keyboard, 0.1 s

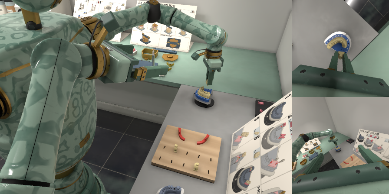R -3 246 500, 70 29 65, 66 7 -75, 110. L 288 565 926, 2 100 -3, -5 3 100, 15. Base. Camera 1533, 0 58 82, 100 0 0

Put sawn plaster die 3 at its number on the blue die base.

L> d1 f6 w2 x15
